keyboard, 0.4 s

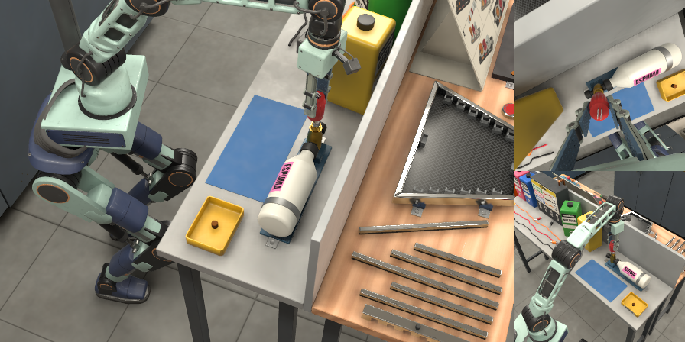R 121 1092 995, -2 100 0, -55 -1 -83, 36. Base. Camera 1278, -1 80 60, 100 1 0

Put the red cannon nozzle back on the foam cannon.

> d3 f7 s3 x36
